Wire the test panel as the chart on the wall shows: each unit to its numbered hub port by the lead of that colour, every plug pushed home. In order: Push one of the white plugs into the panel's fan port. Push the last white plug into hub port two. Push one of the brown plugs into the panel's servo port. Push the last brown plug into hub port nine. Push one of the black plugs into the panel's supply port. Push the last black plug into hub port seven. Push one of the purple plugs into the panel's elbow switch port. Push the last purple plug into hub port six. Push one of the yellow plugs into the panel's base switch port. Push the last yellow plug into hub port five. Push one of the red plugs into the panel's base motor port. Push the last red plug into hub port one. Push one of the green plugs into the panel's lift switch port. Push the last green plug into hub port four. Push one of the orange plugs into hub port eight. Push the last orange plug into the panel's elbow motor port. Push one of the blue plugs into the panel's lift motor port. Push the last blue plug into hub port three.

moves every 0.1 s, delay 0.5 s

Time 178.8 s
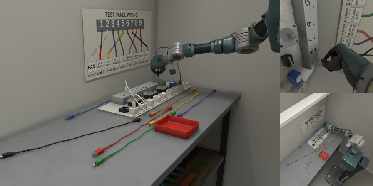C516 R526581622512564576401500516000t517537624i517557625m506545563r490543556l478542551e616530546

hold
hold
hold
hold
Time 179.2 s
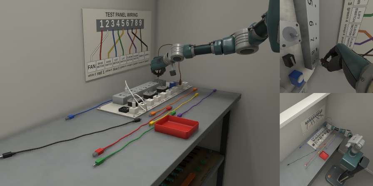C516 R526581621512564576401500515000t519537624i516558625m506545563r490543556l478542551e616530546

Rt499511496
hold
R500499499500500497500
R498500499499500493500
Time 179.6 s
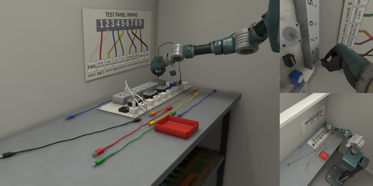C516 R526581621512564576401500515000t518536624i516558625m506545563r490543556l478542551e616530546

R498499499499500494500
R499499498499500497500
hold
hold
